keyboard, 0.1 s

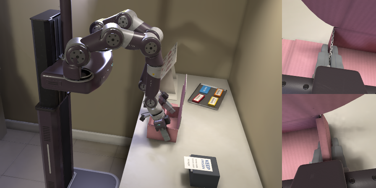R 199 843 1161, 44 90 -7, -16 0 -99, 14. L 245 818 1387, 77 63 -13, -17 0 -99, 7. Base. Camera 1667, 4 46 89, 100 -8 0

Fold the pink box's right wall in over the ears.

R> a1 r1 s3 x10 L> s3 z18
